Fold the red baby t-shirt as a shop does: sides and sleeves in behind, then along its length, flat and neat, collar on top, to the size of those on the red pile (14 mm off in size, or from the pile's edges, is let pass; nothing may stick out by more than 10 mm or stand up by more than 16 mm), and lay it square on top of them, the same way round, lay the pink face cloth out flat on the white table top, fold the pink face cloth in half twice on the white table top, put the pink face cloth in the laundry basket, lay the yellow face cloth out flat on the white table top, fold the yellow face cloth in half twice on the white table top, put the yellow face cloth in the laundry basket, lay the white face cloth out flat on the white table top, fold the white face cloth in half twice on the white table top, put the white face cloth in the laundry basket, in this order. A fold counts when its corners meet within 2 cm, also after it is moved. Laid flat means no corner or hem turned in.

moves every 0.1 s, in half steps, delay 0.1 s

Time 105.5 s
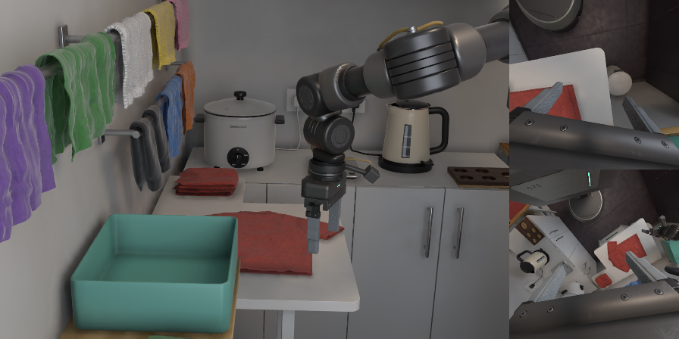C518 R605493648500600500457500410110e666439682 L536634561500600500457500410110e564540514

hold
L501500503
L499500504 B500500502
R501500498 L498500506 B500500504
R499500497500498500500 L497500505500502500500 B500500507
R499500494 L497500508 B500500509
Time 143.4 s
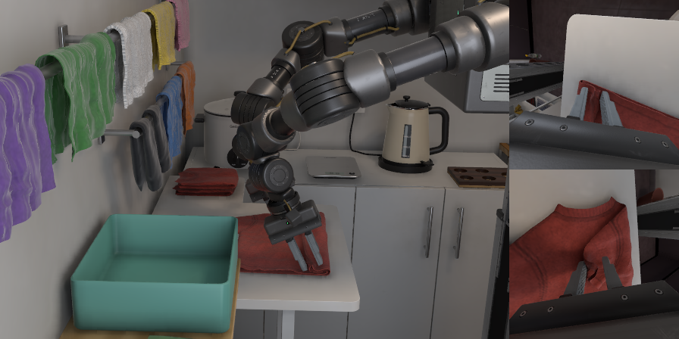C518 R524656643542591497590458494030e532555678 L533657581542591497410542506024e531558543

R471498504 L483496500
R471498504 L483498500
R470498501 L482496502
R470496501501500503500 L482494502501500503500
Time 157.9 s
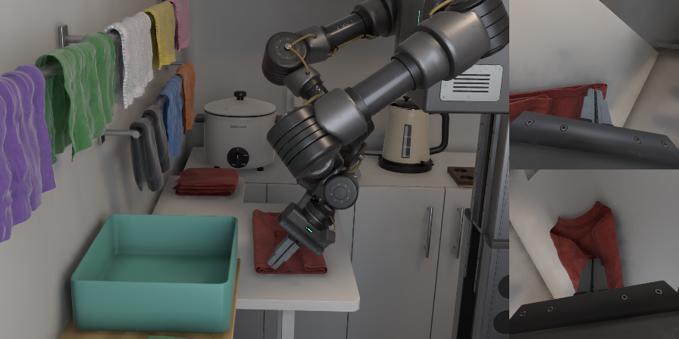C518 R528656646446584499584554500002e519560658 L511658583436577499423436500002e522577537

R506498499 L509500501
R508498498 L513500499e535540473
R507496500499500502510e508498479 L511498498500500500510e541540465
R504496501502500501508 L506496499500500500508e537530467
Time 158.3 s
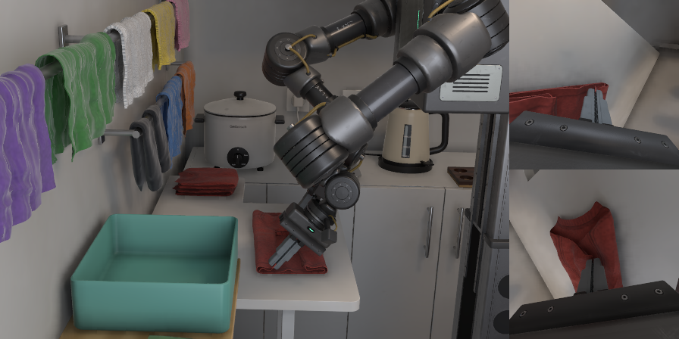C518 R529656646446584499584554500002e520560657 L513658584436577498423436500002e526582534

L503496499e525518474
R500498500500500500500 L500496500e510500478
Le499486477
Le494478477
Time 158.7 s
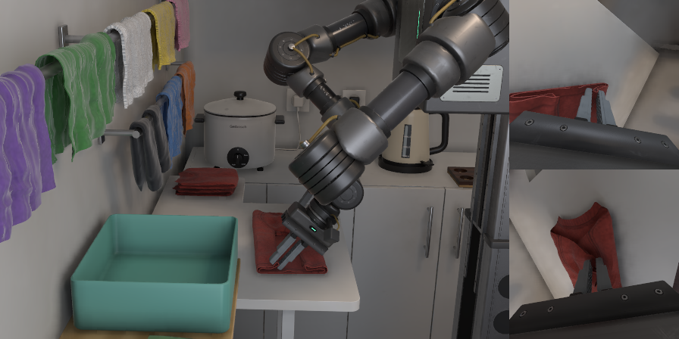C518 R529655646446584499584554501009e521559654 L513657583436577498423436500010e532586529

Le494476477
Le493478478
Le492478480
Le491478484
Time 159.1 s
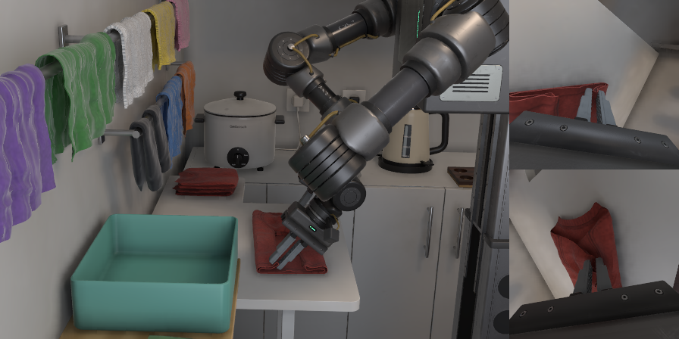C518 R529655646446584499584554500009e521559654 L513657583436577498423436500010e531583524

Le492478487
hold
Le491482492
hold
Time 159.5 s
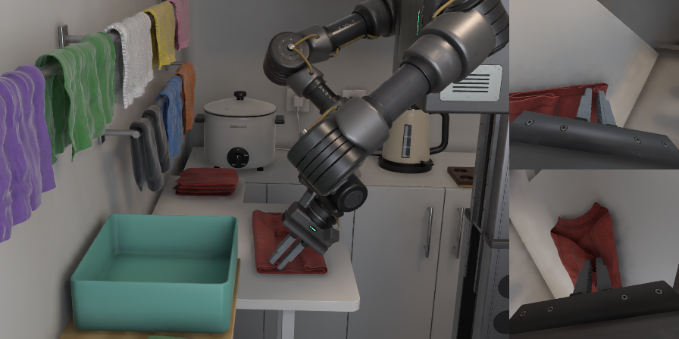C518 R529655646446584499584554500009e521559654 L513657583436577498423436501010e530579521

Le490482493
R500498500
R500498500500500500510 L500498500500500500510
R500498500 L499496502
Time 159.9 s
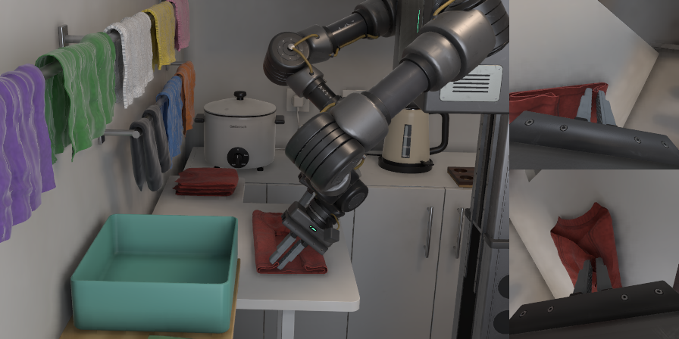C518 R529655646446584499584554500009e521559654 L513657583436577498423436501010e530577520

R502496501 L502496504501500498500
R506498502501500496500 L508498510502500494500
R510500500500500490500 L511500505502500490500
R512502501502500487500 L510500510503500485500
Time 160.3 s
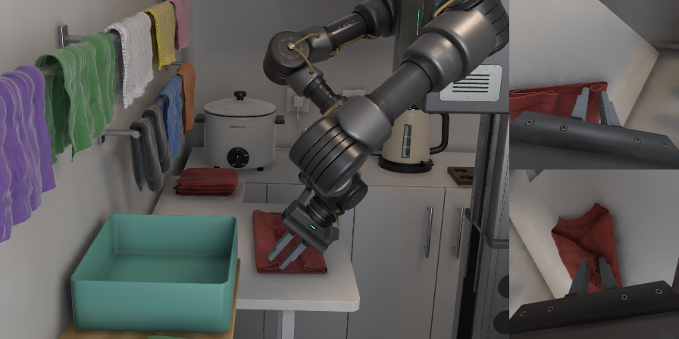C518 R530655646447585499585553501019e520559655 L514657584438578499422438500020e533579518

R510500500500500486500 L508498503502500487500
R512500501499500487500e483496542 L508496503500500486500
R512500501499500487500e486504549 L504492505501502488500e647592512
R513502502499500487500e487508547 L505498496499500487500
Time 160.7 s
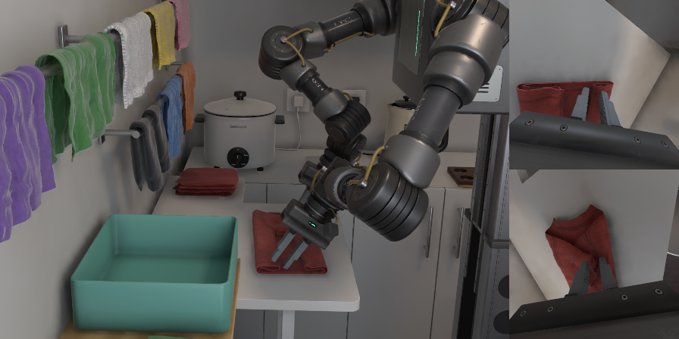C518 R532655646454589500589546501019e517556661 L516657585445584500416445500020e558597511

R512502501500500486500 L505496496499500487500
R512502501500500486500 L506496495500498486500
R514502500501500481500 L511498495499498480500
R520500502500500476500 L516498494499498473500
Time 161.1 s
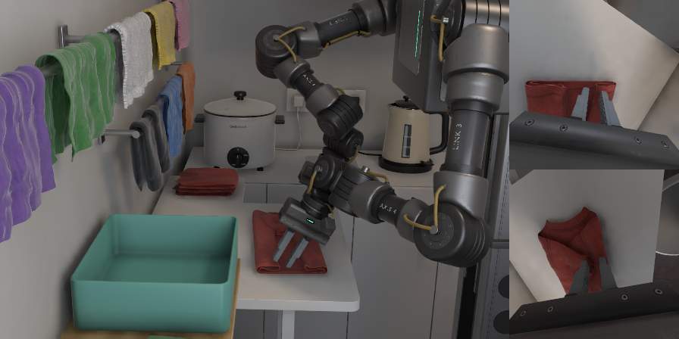C518 R534655646463593500593537501019e515557669 L517657584454589500411454500020e589615523

R519484501499500473500 L516484499500498468500e566540675
R512466501499500473500 L513468502501498467500e517522658
R507454500499500473500 L509454504500500466500e474510625
R507452500501500474500 L507452505498500467500e449502584
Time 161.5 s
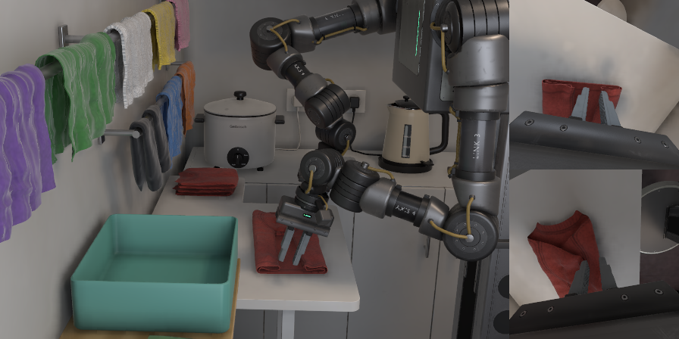C518 R538652646479598500598521501019e511552679 L521654583473596500404473499020e604624555

R507452497501500474500 L505458503501500474500e440500519
R508452498500500476500 L502474504501500484500e455498481
R506468499500500483500
R503484499
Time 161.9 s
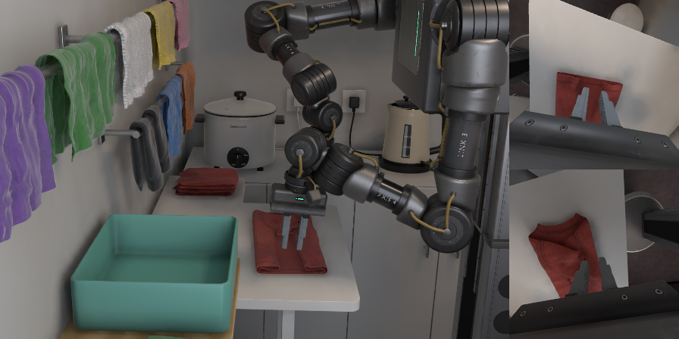C518 R539643646496600500600504501019e509543686 L522647583491600500400491499020e595624562

R503498499
hold
L499498502
B499500497
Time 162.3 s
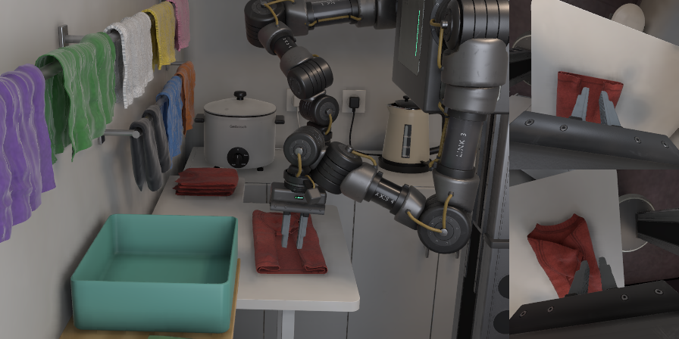C518 R539641646499600500600501501019e508541688 L522647583491600500400491499020e594624562

B495500487
B490500471
L502498504 B484501454
R504498505 B479501441
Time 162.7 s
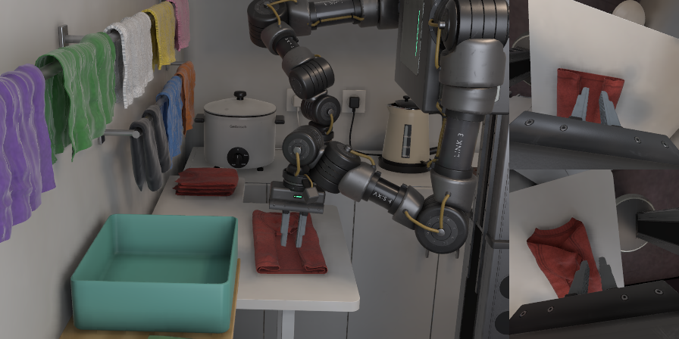C518 R542641648499600500600501497019e513541692 L522647587492600501400492503020e594624563

R504498505 B475501433
B474502429
B474502427
L500500500 B476502433
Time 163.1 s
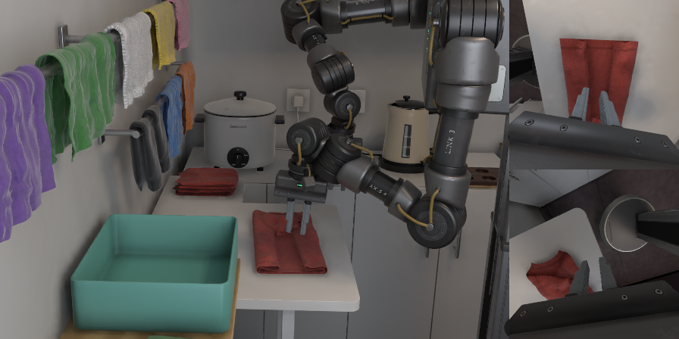C518 R557641662499600500598501478019e537541710 L526647605492600502403491521020e592624568

B478501442
L498500499 B483501453
B488501466
B493500481
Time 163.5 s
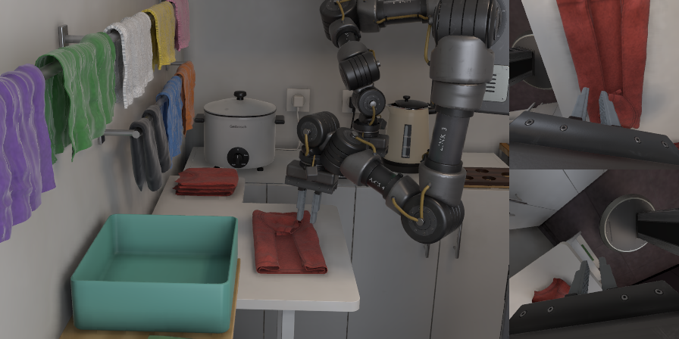C518 R574641671499600500592501461019e562541722 L533647621492600503408491538020e591624572

L497502498
R497502498
hold
hold
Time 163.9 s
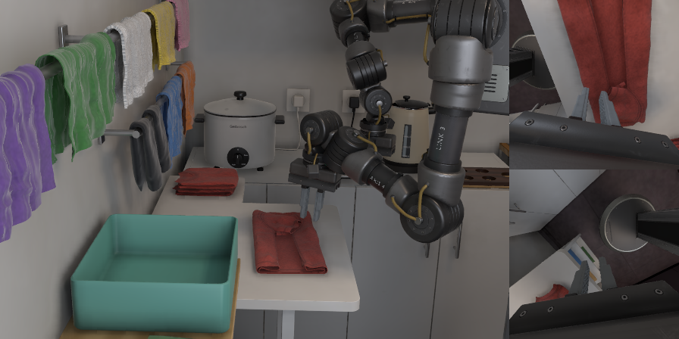C518 R577641672499600501591501458019e567541724 L535647623492600504409491541020e591624573

hold
hold
R501500498
R506502492497502498500
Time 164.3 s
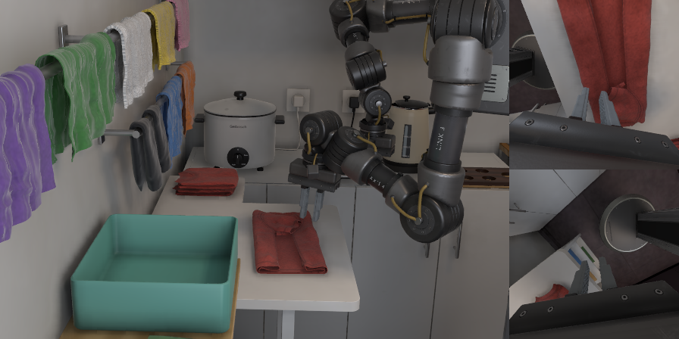C518 R577641672499600501591501458019e566541723 L535647623492600504409491541020e591624573

R516506477490506493500
R529510462484510489500
R539514447480514484500
R548512431473518479500
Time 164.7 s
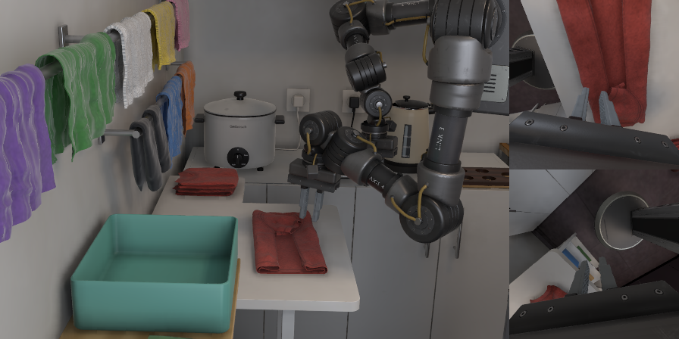C518 R580642668503600495589495455019e567544725 L535647623492600504409491541020e591624573

R554508416467522474500
R558502402460528470500
R560494393455532466500
R558482385452534464500e556596532
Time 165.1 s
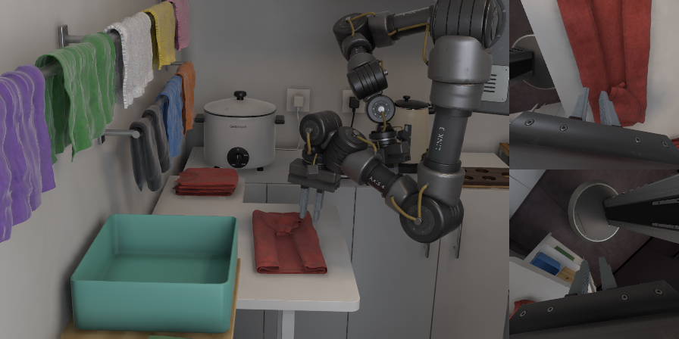C518 R590644653517595473579471447019e572555728 L535647623492600504409491541020e591624573

R551470382447536461500e567602530
R541458385444540458500e580606529
R526446392442544457500e591604527
R511438403440546456500e602604525
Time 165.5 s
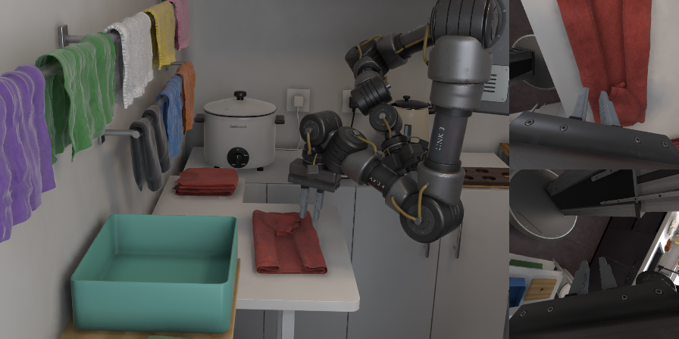C518 R600639630529574439554435447019e584574733 L535647623492600504409491541020e591624573

R492434421439548455500e613600520
R472432442439552458500e625594516
R454436465440556461500e633586512
R437444485442558467500e637578503
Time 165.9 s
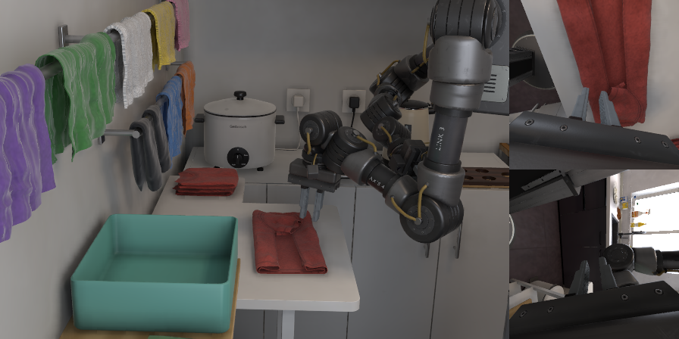C518 R599627614520535408515407468019e604593737 L535647623492600504409491541020e591624573

R423454502446560477500e636574490
R415462514451562490500e629566473
R414472523458566500500e623560459
R416486534469570506500e620552450
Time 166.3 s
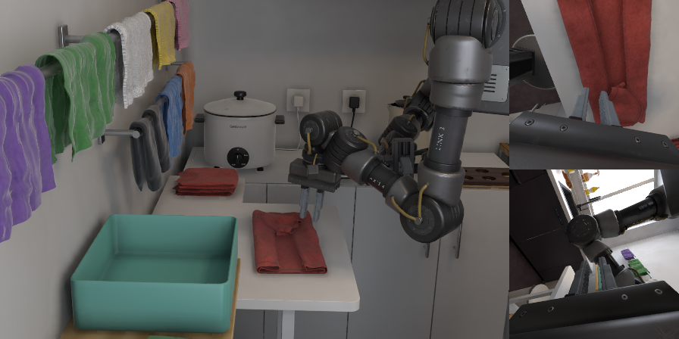C518 R585617613485499401493400502019e629607735 L535647623492600504409491541020e591624573

R424500550478572507500e618544443
R434516566487572505500e616536442
R449532581493570503500e613526442
R464544590499566497500e609518444
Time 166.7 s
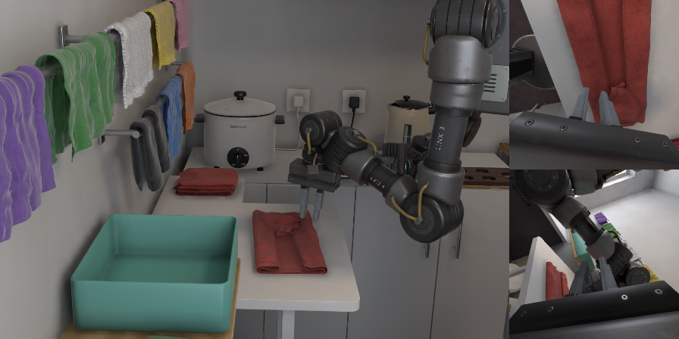C518 R571616622443482420502402520019e651616726 L535647623492600504409491541020e591624573

R481552594505562496500e603508447
R495558594507558493500
R508558591511554491500
R518556583512548489500
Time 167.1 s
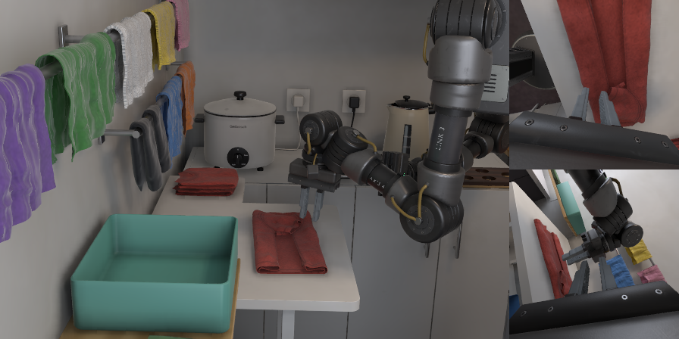C518 R566626640415485449508402516019e671618716 L535647623492600504409491541020e591624573

R525552576514542490500
R528548568514536490500e561490465
R529540557511528491500e551490469
R524532543508522491500
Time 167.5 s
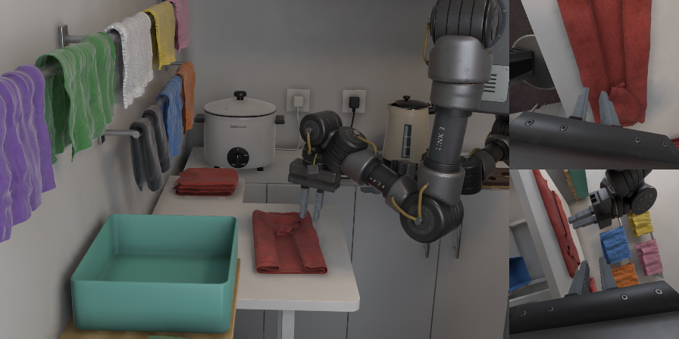C518 R570636655404494474504400506019e684616710 L535647623492600504409491541020e591624573

R518522530507516493500
R511514520505510496500
R506506509
hold
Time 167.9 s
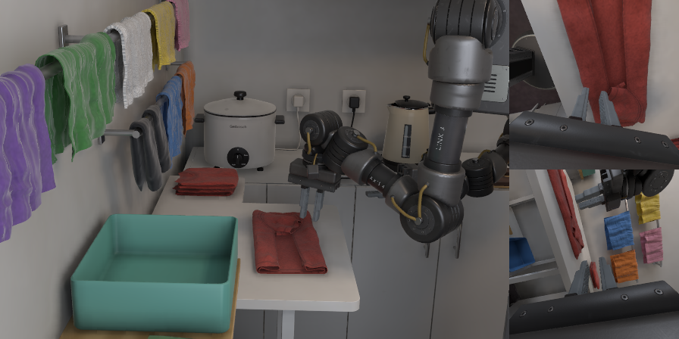C518 R574641662401500485500400500019e690615706 L535647623492600504409491541020e591624573

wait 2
L497498505
L492496519501504506500
L483492542504510512500
L476486566507516517500
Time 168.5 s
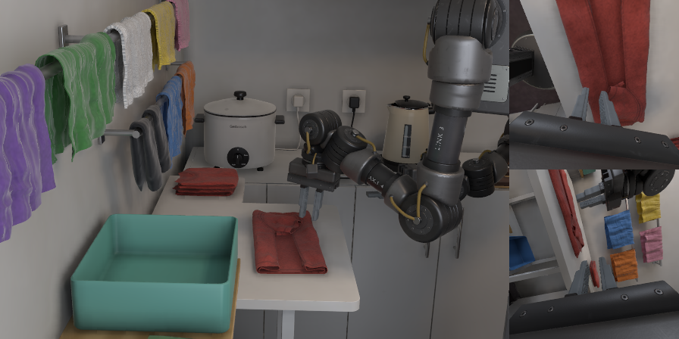C518 R574641662401500486500400500019e690615706 L534647625491600504410490542020e590624574

L469478593510520524500
L468470619514526529500
L473462640518532534500
L483454661521540536500e435482548
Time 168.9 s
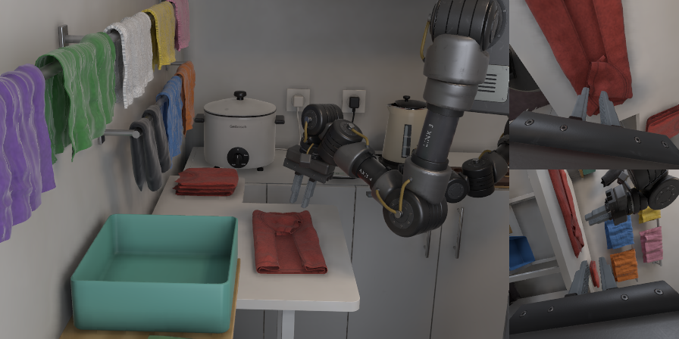C518 R574641662401500486500400500019e690615706 L529643641477597512419475552020e582623578

L503450675523546538500e430476551
L524452682524554536500e424470554
L550460681525560534500e419460551
L572474667521566529500e415454553
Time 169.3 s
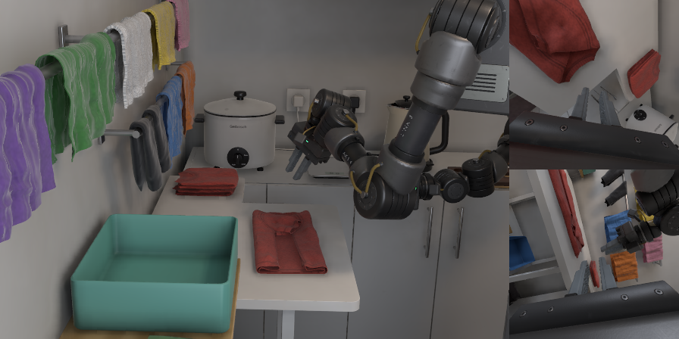C518 R574641662401500486500400500019e690615706 L528634674461586534446449567020e567618587

L593496643516570523500e415444553
L603524608506574516500e415436553
L600554567493572510500e414428550
L578578520481566504500e415420548
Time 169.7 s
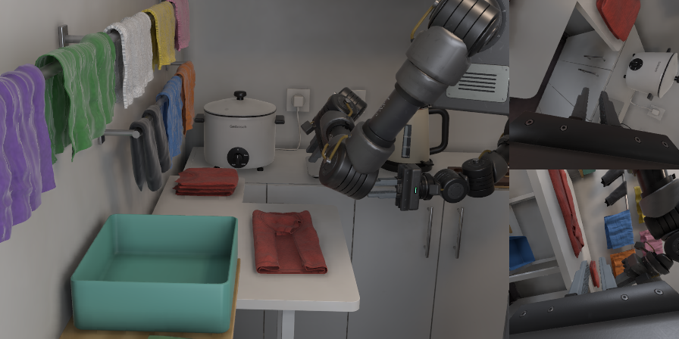C518 R574641662401500486500400500019e690615706 L544633702468575558489436576020e549607597

L548590480470558498500e414410543
L509586445462544495500e418402538
L475570424460530491500e421394533
L448548413459516489500e425390528
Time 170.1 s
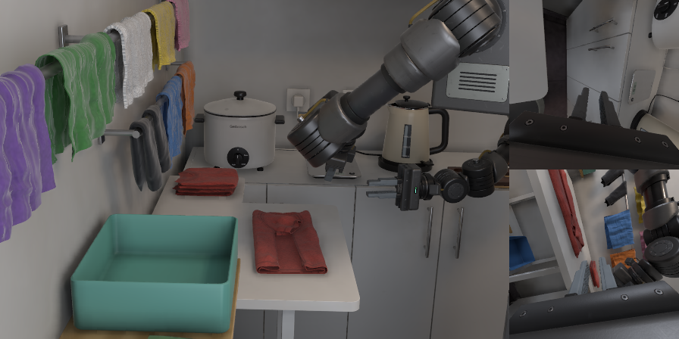C518 R574641662401500486500400500019e690615706 L554648701489584553521450584020e534591606

L432524409460502487500e434390522
L423502410460492487500e444394517
L421486414464484489500e454398514
L422478419465480490500e462402513
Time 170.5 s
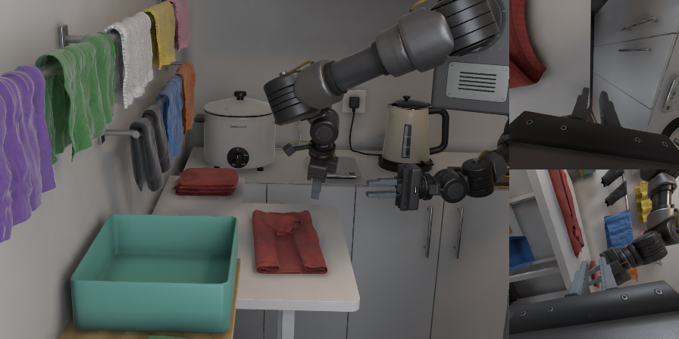C518 R574641662401500486500400500019e690615706 L543654685497595530522471593020e520570610

L428472425469478493500e470412508
L436468434472478495500e478424507
L447470444478480497500e483438503
L458474456482484497500e489454502
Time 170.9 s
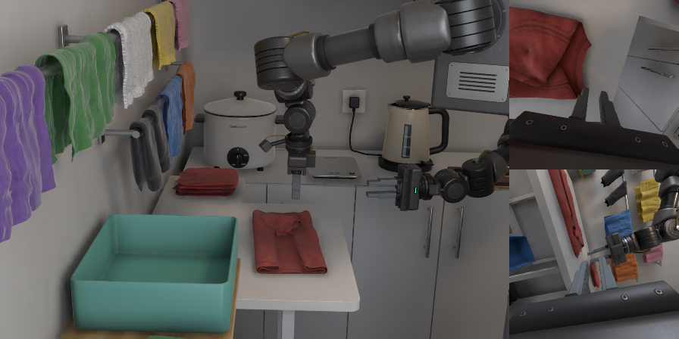C518 R574641662401500486500400500019e690615706 L529649670500600510507490599020e514554611

L470480467488488499500e491464499
L482488480493492500500
L491494492
hold
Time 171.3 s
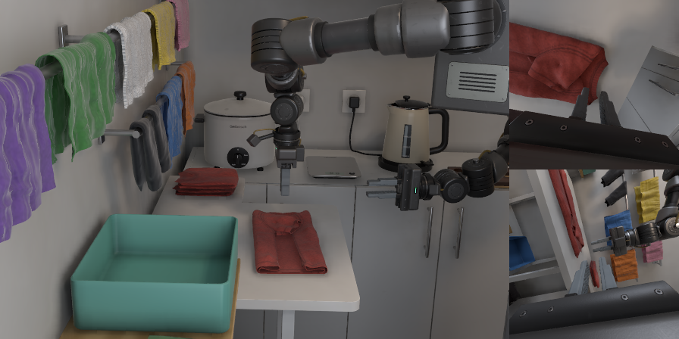C518 R574641662401500486500400500019e690615706 L522645663500600501498499600020e512546611

hold
L500520500497500501504
L497542501497500501509
L496556499497500501500
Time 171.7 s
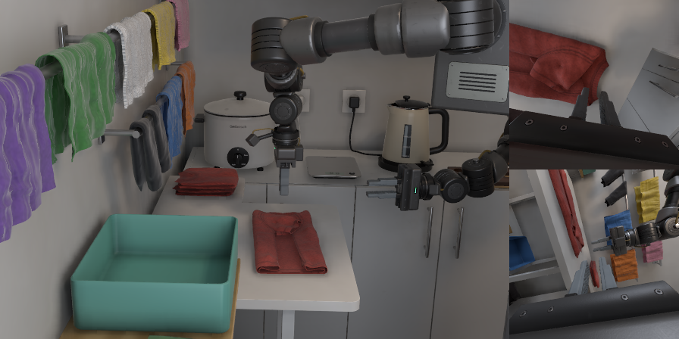C518 R574641662401500486500400500019e690615706 L521646663500600500498500600020e512546611

L494552501497500501500
L497544501
L498532499
L500518500
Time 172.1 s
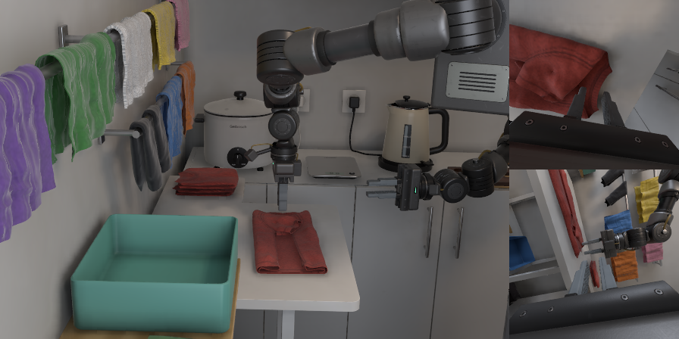C518 R574641662401500486500400500019e690615706 L521656663500600498498502600029e515553614

L500506500
hold
hold
L500502500
L500504500
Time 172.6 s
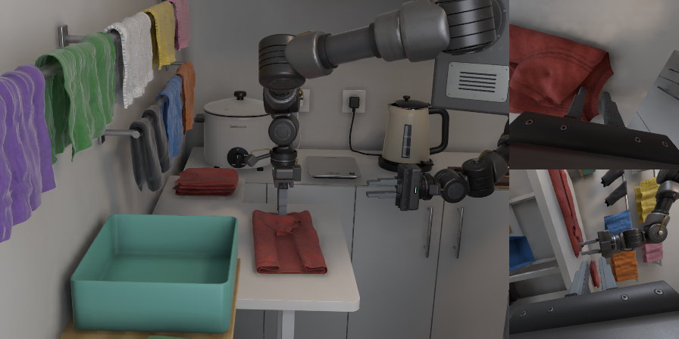C518 R574641662401500486500400500019e690615706 L521659663500600498498502600029e516555614

L500506500
L500506500
L500506500
L500506500
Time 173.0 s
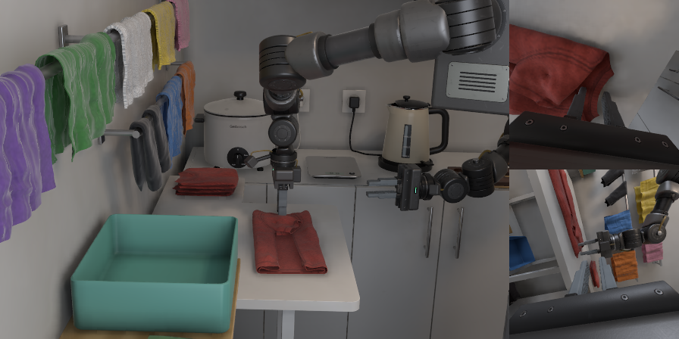C518 R574641662401500486500400500019e690615706 L521660663500600498498502600029e516556614

L500508500
L500508500
L500508500
L500506500
